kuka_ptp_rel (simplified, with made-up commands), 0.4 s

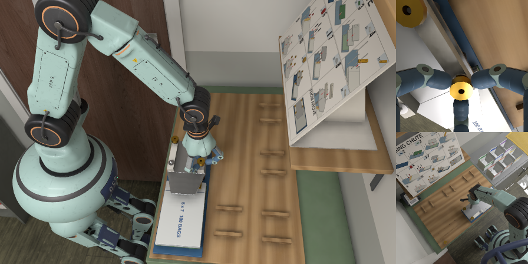R joints 0 13 123 0 36 58, 379 0 101, 0 0 -100, 52 -85 0, 25, tips 0 -21 132, 18 9 132, -18 9 132. Torso joints 271. Base. Camera 482 -574 932, -12 64 -76, 99 11 -6

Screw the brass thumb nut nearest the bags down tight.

PTP_REL {A1 0.06, A2 -0.03, A3 0.04, A4 0.18, A5 -0.07, A6 -48.26}
GRIP(26.1)
SET_middle({middle_x -0.6, middle_y 0.9, middle_z 0.6})
